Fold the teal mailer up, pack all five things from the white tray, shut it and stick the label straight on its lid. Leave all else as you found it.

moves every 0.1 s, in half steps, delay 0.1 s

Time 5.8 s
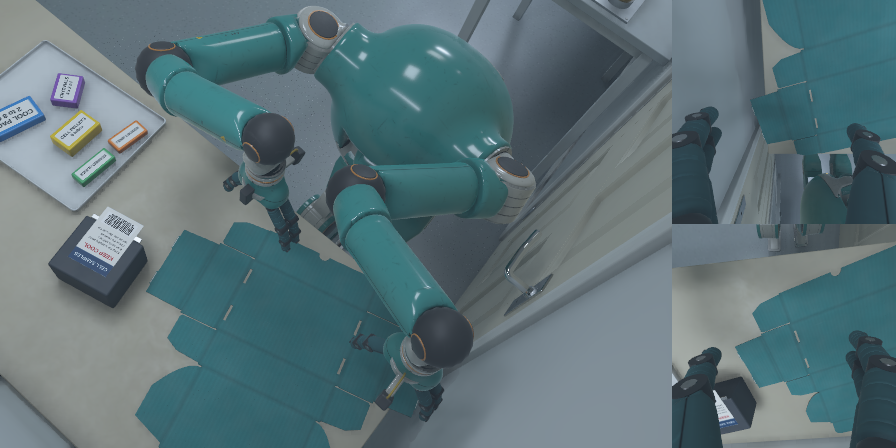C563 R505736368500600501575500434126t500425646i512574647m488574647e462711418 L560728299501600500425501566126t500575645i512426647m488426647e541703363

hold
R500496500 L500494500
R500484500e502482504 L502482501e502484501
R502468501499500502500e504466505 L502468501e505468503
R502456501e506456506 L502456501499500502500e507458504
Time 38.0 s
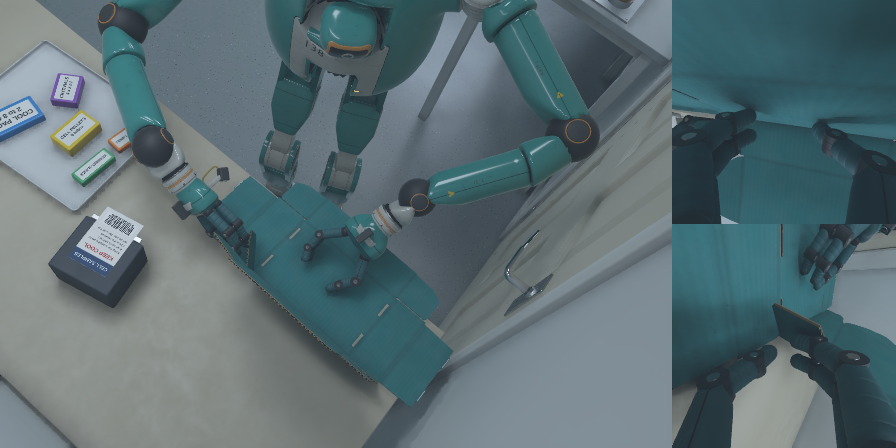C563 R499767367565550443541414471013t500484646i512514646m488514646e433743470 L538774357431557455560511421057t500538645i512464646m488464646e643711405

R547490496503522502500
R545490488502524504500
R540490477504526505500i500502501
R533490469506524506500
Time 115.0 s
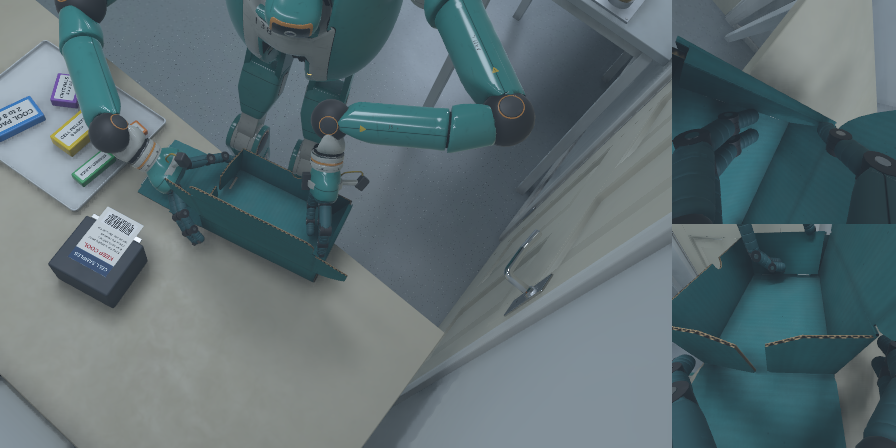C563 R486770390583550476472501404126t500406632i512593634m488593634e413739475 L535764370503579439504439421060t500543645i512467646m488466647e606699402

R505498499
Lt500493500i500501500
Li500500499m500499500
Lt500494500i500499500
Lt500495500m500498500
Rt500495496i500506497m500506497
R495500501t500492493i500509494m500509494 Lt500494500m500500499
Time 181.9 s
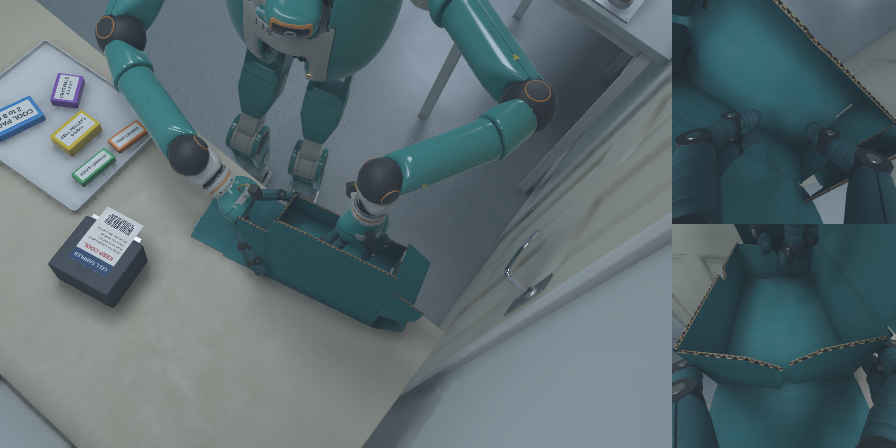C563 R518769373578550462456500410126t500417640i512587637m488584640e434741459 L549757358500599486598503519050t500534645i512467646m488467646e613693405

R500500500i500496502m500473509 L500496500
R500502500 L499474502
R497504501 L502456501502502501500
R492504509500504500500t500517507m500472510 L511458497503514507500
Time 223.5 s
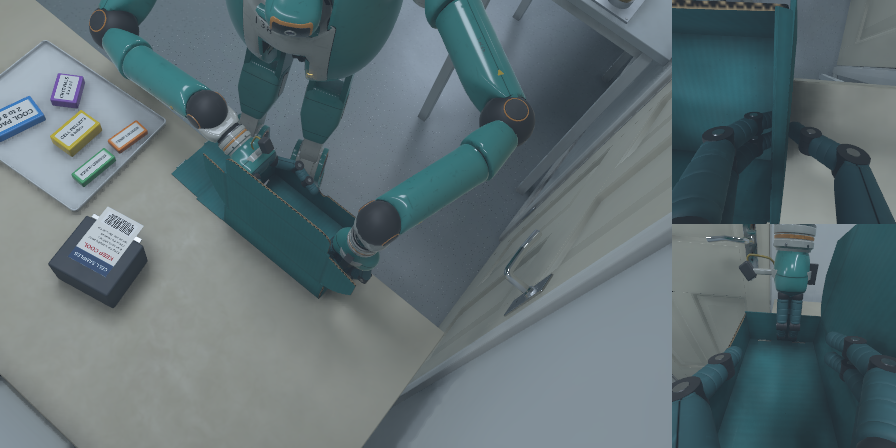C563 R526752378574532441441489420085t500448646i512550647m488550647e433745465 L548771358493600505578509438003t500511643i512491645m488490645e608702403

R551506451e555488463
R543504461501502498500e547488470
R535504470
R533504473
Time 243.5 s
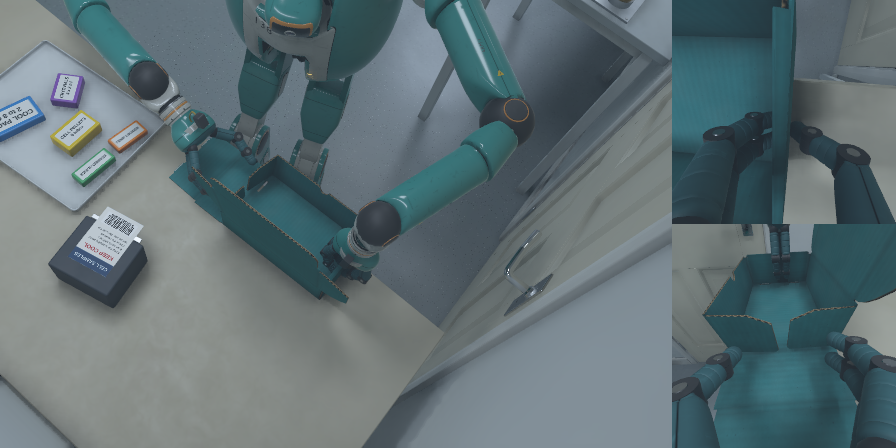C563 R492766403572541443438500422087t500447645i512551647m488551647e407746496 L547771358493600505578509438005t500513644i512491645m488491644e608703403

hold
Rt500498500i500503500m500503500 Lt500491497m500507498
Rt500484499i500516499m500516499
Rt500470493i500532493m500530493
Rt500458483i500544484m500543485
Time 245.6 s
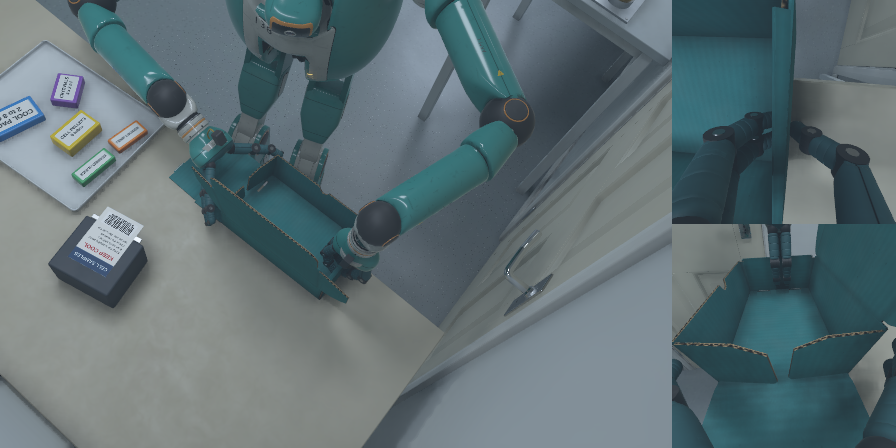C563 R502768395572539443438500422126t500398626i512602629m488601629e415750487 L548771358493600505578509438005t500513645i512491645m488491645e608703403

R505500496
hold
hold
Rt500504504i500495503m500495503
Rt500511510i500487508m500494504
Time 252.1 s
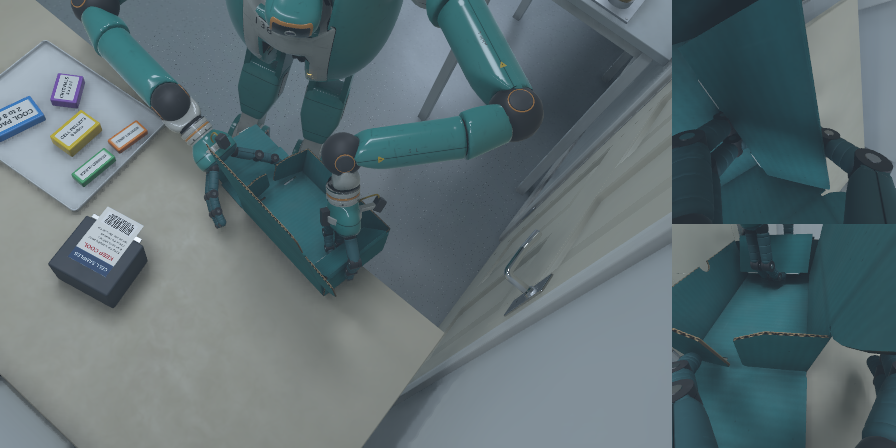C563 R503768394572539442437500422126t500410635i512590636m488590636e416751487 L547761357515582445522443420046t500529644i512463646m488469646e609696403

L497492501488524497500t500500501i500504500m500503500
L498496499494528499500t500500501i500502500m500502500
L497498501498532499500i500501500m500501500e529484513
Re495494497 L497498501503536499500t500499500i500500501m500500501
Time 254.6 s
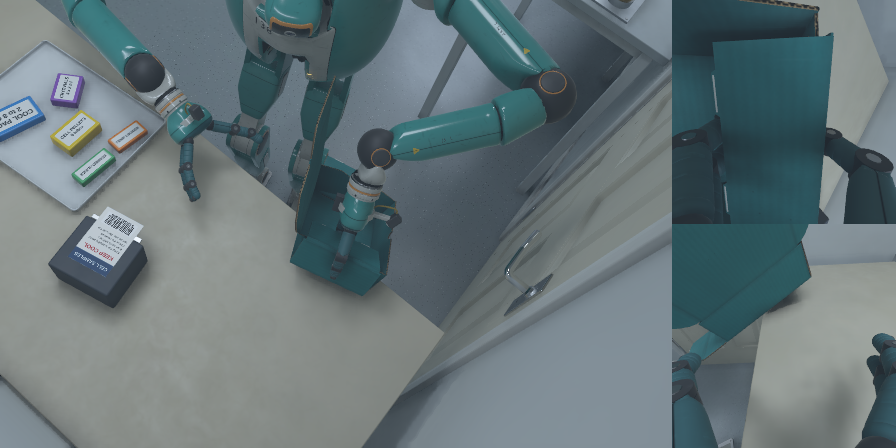C563 R488761406572539442437500422126t500410635i512590636m488590636e402741501 L544760357484581444477442422052t500534646i512463647m488468646e622690410

R480486518 Lt500506500m500493501
Lt500505500m500493501
Lm500495500
R501500498
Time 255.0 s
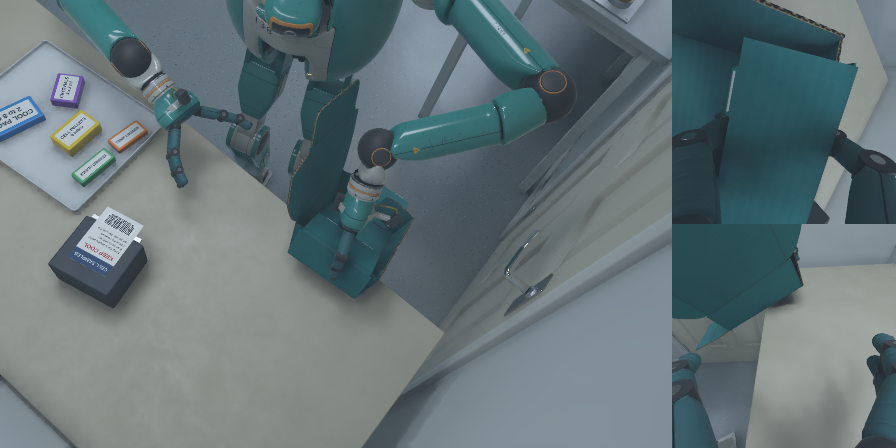C563 R484758409572539442437500422126t500410635i512590636m488590636e399739504 L544760357484581444477441422059t500539646i512463647m488461647e622690410

L498502499t500496500i500504500
L496506495505500496500t500494499m500505499
L494510491511500490500t500486497i500510498m500512498
L492510490513500489500t500486497i500511498m500514499
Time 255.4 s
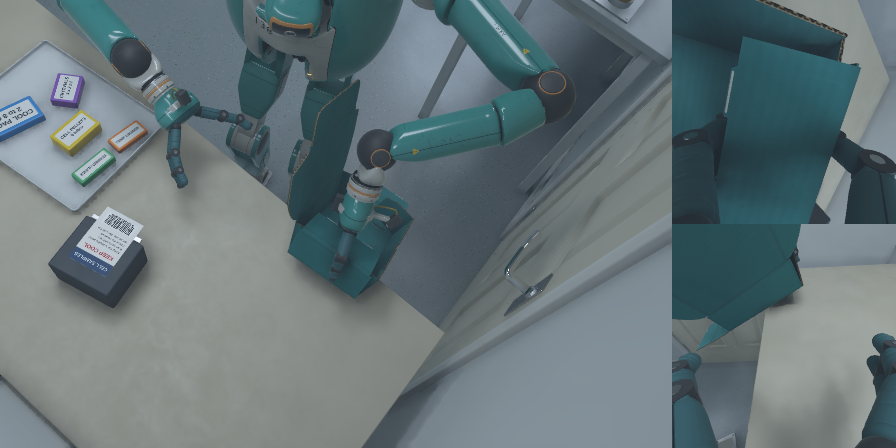C563 R484758409572539442437500422126t500410635i512590636m488590636e399739503 L543761357486583446476444421054t500535645i512466647m488461646e619691408

L491512492513500489500t500490498i500508498m500509499
L493512493514500488500t500505501i500496501m500500501
L493512493513500487500t500507502m500498502
L493512493512500488500t500507502m500497502
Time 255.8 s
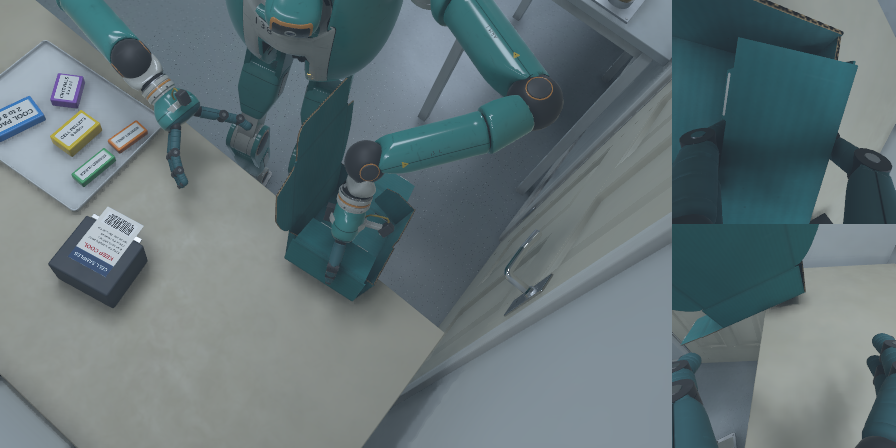C563 R484758409572539442437500422126t500410635i512590636m488590636e399739503 L542764355493589455471455415044t500531645i512472646m488468646e612691405

L493514493514502488500t500503501
L494512494514502488500t500499500
L494512494513500489500
L493514493512500488500
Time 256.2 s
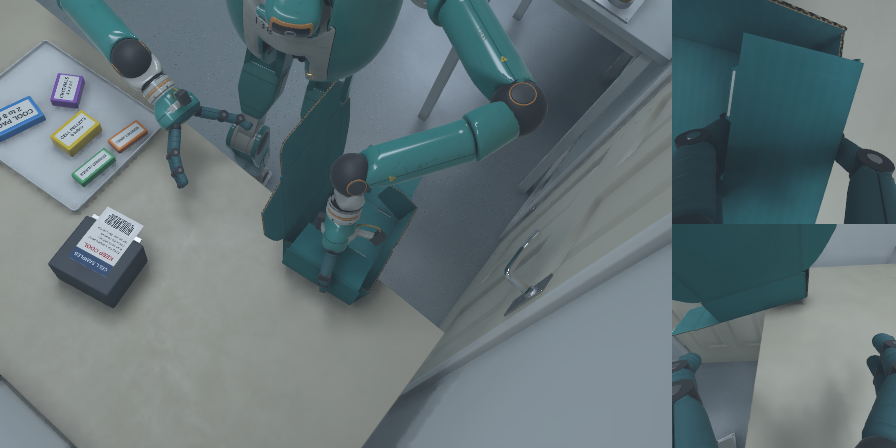C563 R484758409572539442437500422126t500410635i512590636m488590636e400739503 L541767354501593464467467412052t500536646i512468646m488466647e605692402

L491514492512500488500m500501500
L490512489512500488500
L488510486511500490500t500499499
L485508482510502495500t500498499
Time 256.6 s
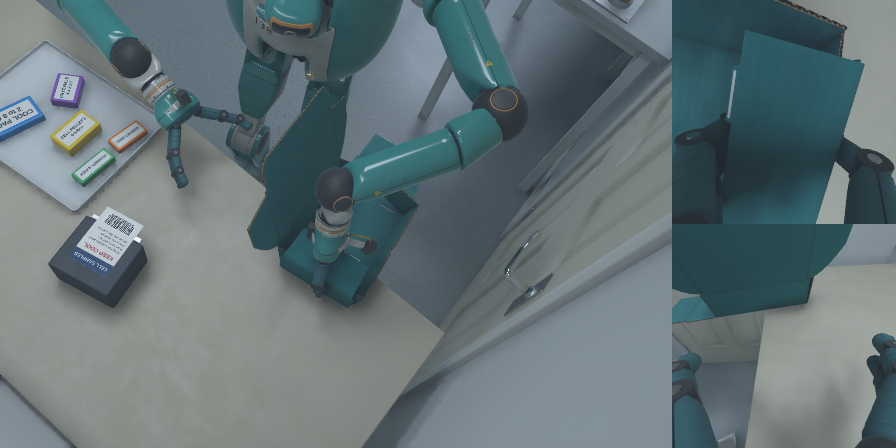C563 R484758409572539442437500422126t500410635i512590636m488590636e400739503 L539770352509596473464478409051t500535646i512468646m488466647e597694399

L485506482507504500500
L486504477505506503500m500501499
L487502476507506504500m500502499
L488502474505504503500t500501500
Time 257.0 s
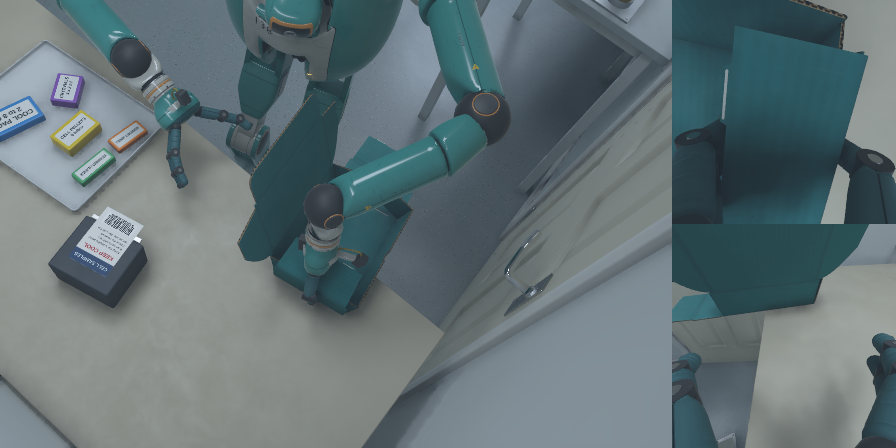C563 R484758409572539442437500422126t500410635i512590636m488590636e400739503 L536771347508597479461484409049t500533645i512468646m488467647e591696398

L490502470502502504500e476502497
L491500469502502504500
L489500468502502504500
L488504469502502504500
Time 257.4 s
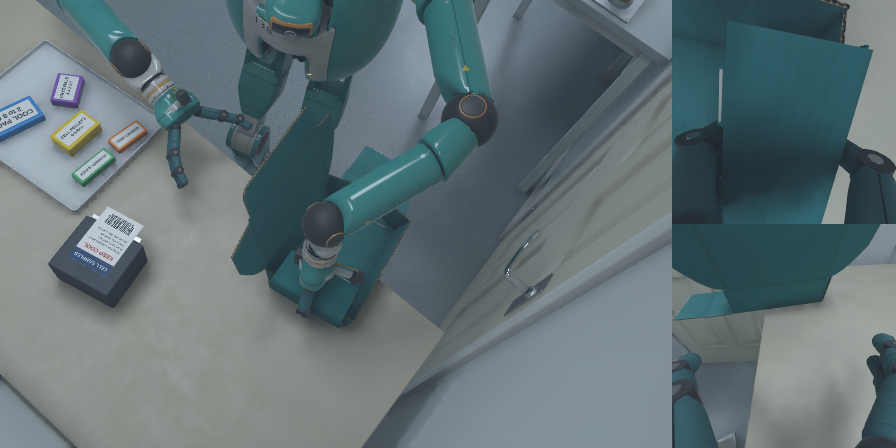C563 R484758409572539442437500422126t500410635i512590636m488590636e400739503 L533771341505598482460486410049t500534645i512468646m488468646e586697398

L491502469502502504500m500499500
L491500469502502504500
L490500470503502502500
L494500482
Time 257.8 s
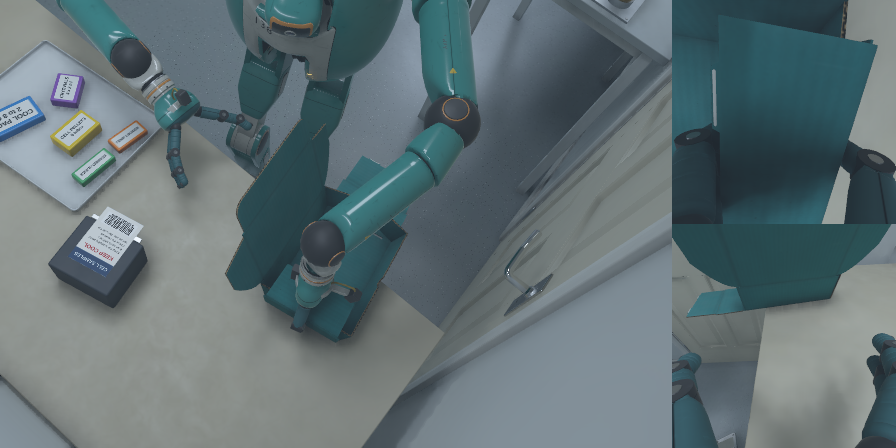C563 R484758409572539442437500422126t500410635i512590636m488590636e400739503 L531771334503599484459487410050t500534645i512468646m488467646e578700397

L497500493
L501500498499500502500
hold
hold
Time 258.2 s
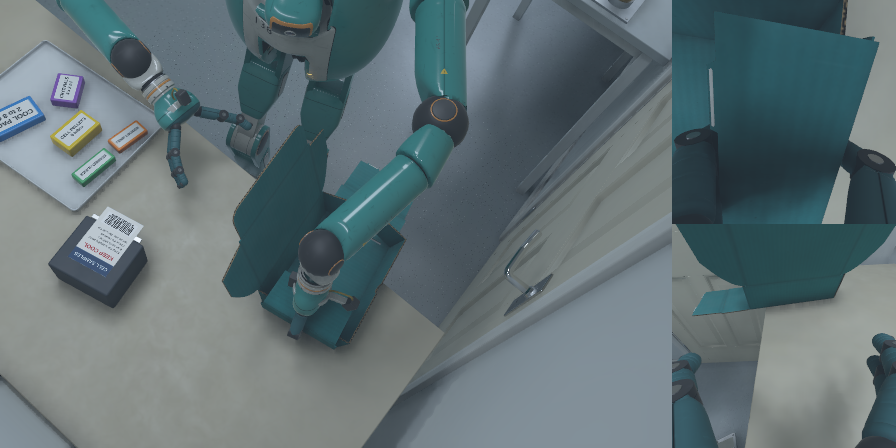C563 R484758409572539442437500422126t500410635i512590636m488590636e400739503 L531771333502599485458487410050t500534645i512468646m488467646e577700397

hold
hold
hold
hold
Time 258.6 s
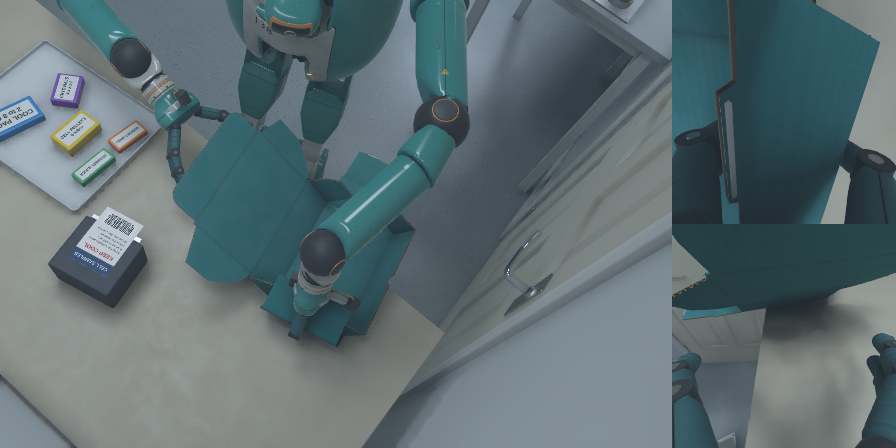C563 R484758409572539442437500422126t500410635i512590636m488590636e400739503 L531771333502599485458487410050t500534645i512468646m488467646e577700397

hold
R483494516 Lt500506500i500493500m500494500
R469488532 Lt500515500i500484500m500485500
R463484541 Lt500520500i500479500m500480500
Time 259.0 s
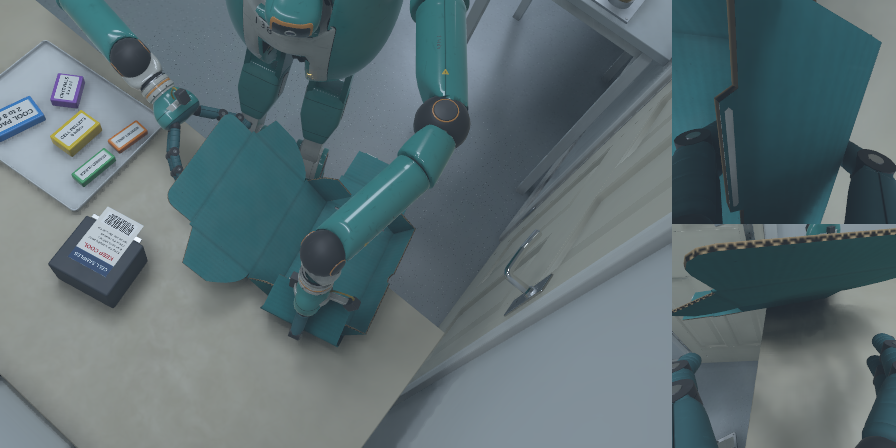C563 R482757411572539442437500422126t500410635i512590636m488590636e397737508 L531771332502599485459487410055t500537645i512465646m488465646e577700397

R464484539
R464486539 L499500497t500509500
R466486536 L499498495m500496500
R480492521 L496496495
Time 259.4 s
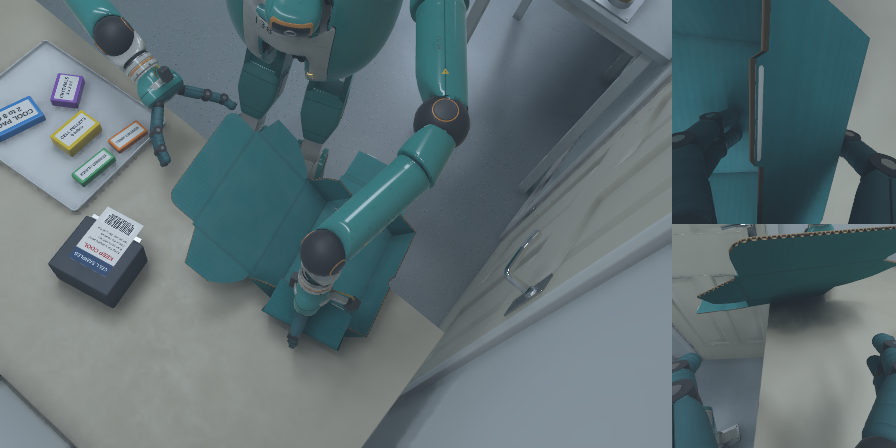C563 R474754420572539442437500422126t500410635i512590636m488590636e392730518 L530771332502599485458487410091t500555645i512447647m488447646e577700397

L496496495
R502500501 L498500496
L499498495
R500500500 L498490496
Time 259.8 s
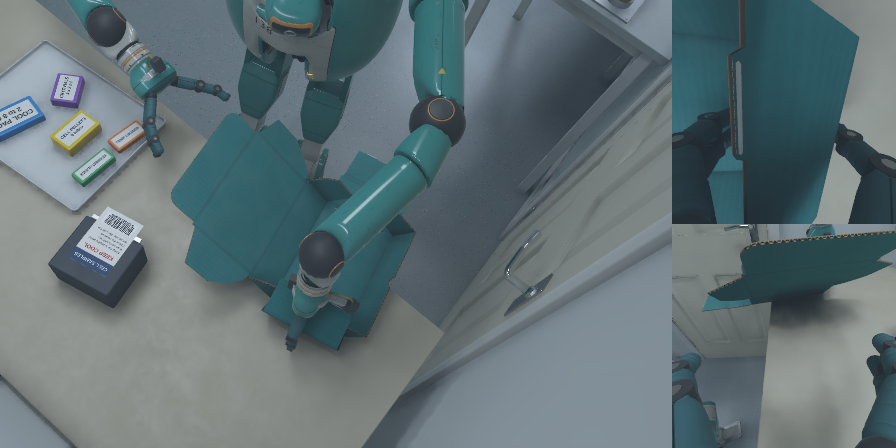C563 R472753422572539442437500422126t500410635i512590636m488590636e392729520 L530771331502599485459487410092t500555645i512446646m488446647e575700397

L497482498
L499480497
R500500500 L499482497
L499482497
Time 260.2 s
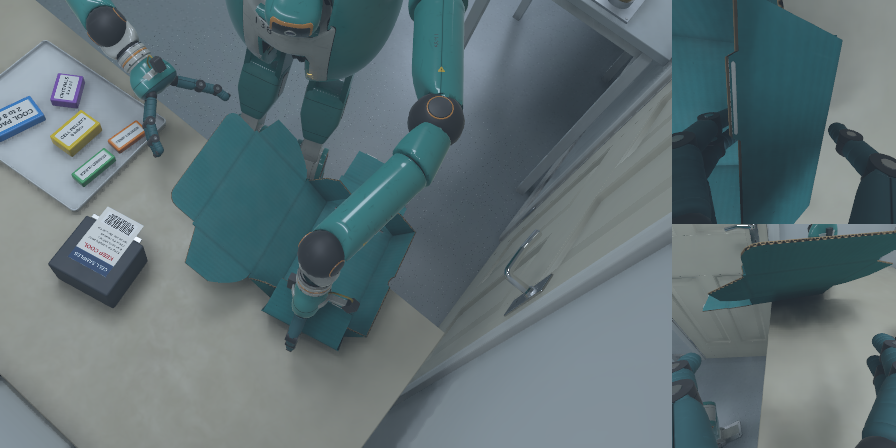C563 R472753422572539442437500422126t500410635i512590636m488590636e392730519 L529767330502599485458487410092t500555645i512446646m488446647e574698397

L499478497
L500462500
L499444502
L501434503
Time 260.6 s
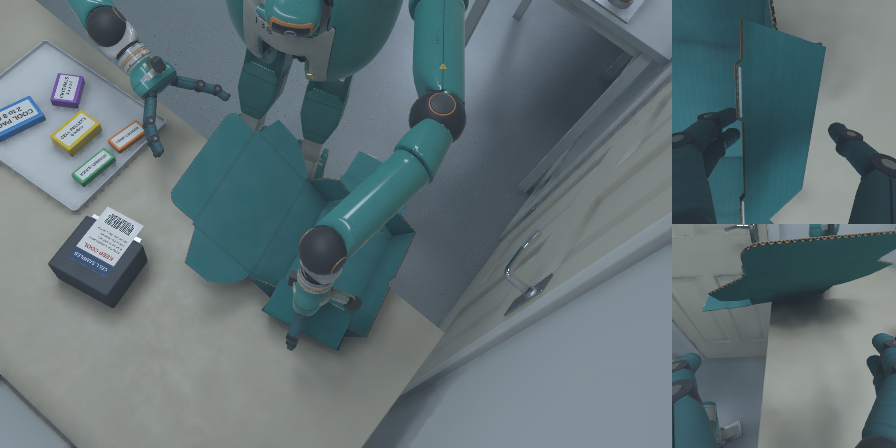C563 R472753422572539443437500422126t500410635i512590636m488590636e392730520 L529760330502599485459487410092t500555645i512446646m488446647e575694397

L503434502e504460500
L501434503e502460501
L501434503e499464502
L503436502501496498500
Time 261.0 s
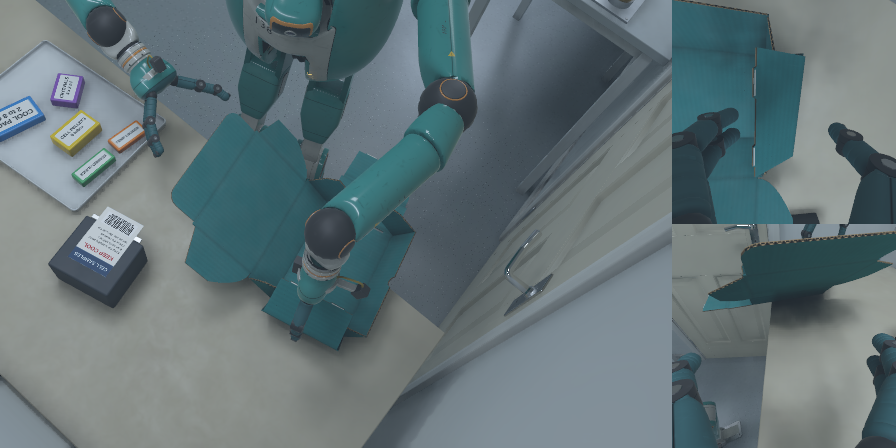C563 R472753422572539443437500422126t500410635i512590636m488590636e392730520 L529745331502599485459487410092t500555645i512446646m488446647e576686398

L507438504502490501500
L512462507505476503500
L522482506507460504500
L526498507510448506500
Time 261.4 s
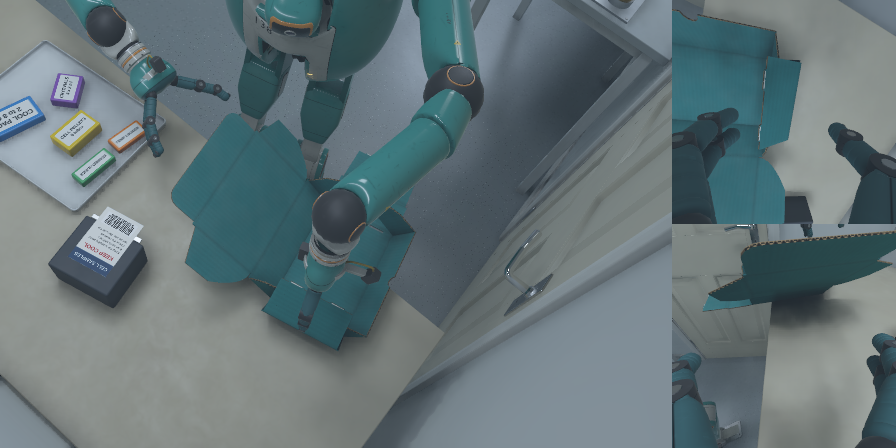C563 R472753422572539442437500422126t500410635i512590636m488590636e392730520 L532735332502599487471488405092t500555645i512446646m488446647e577682398

L528504508510444506500
L528506508510442506500
L529504511510442506500
L530504509510444506500e525498501
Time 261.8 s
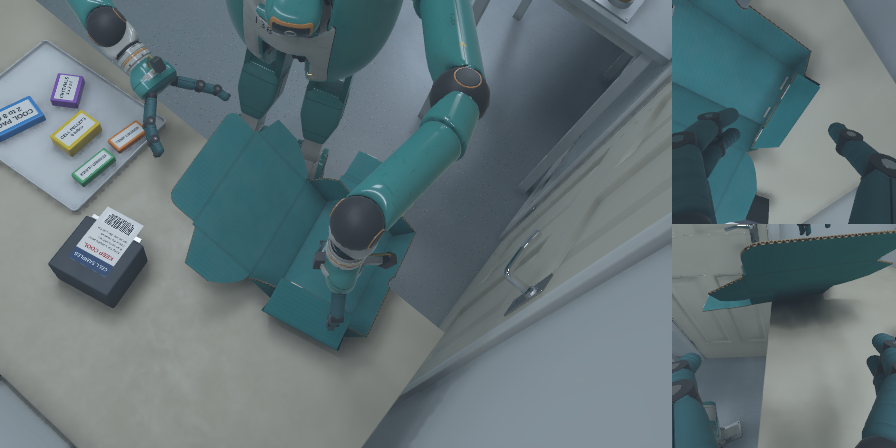C563 R472753422572539442437500422126t500410635i512590636m488590636e392730520 L538735334501600495515495401092t500555645i512446646m488446647e580683398

L530504509510444506500e528498501
L528504508510442506500e528502503
L530504509509442508500e531504503
L530504509509444508500e535502505
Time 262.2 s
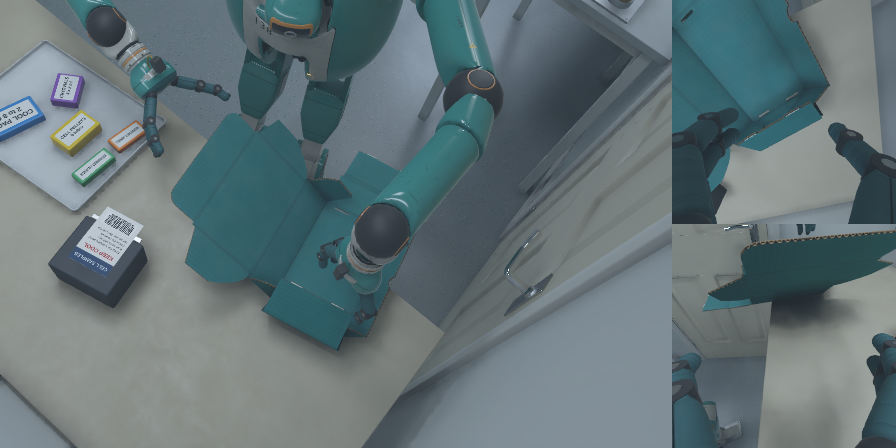C563 R472753422572539442437500422126t500410635i512590636m488590636e392729519 L544736336496600502556503417092t500555645i512446646m488446647e587683398

L531506510510444506500
L538516511512446507500
L544518513511452509500
L552530515508470510500
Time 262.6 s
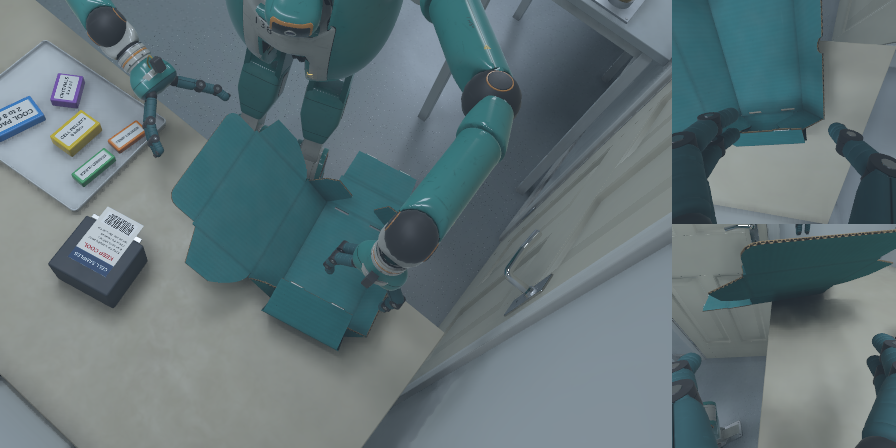C563 R472753422572539443437500422126t500410635i512590636m488590636e392730520 L552738339489599506584513447092t500555645i512446646m488446647e597685400

L556538516505488508500
L554542514503498507500
L548538513503500507500
L528524508
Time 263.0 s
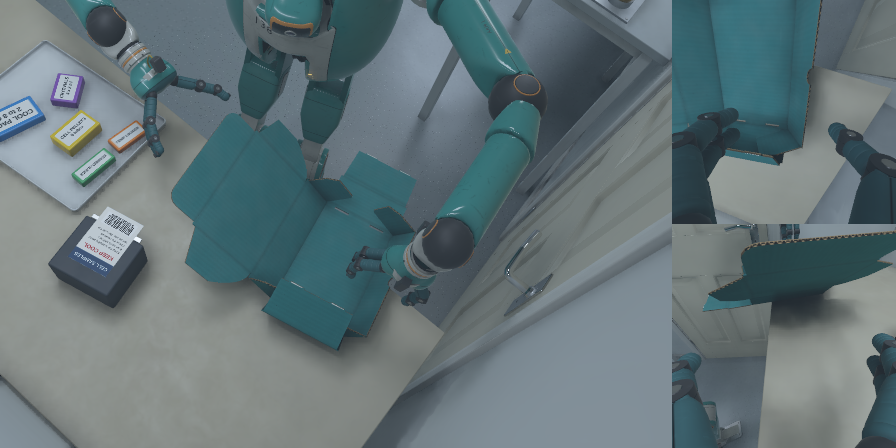C563 R472753422572539443437500422126t500410635i512590636m488590636e392730520 L563747342483598508588519456092t500555645i512446646m488446647e609689404

L511508502502500501500
L500500500
hold
hold
